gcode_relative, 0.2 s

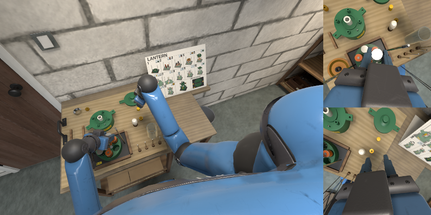R 546 -90 208, 36 10 -93, 61 -78 15, 38. L 440 117 168, 48 -30 -82, -56 -83 -2, 32. Base. Camera 96 -26 815, 52 -20 -83, -36 -93 0

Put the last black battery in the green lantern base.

T2 G91 G1 X-20.2 Y-3.6 Z-21.1 A0.5 B2.0 C-2.7 S27.0
